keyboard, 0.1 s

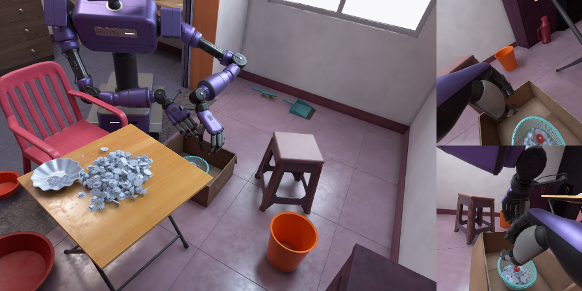R -31 1203 1637, 62 77 -13, 35 -42 -84, 37, tips 26 50 218, 36 113 219, 7 113 219, -22 114 213, -48 118 191. L 48 1186 1427, -5 97 -23, -76 11 64, 37, tips 26 -51 218, 37 -113 220, 7 -114 220, -22 -115 213, -48 -118 191. Camera 1510, 7 62 78, 99 -10 0

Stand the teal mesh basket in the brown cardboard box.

R> x1
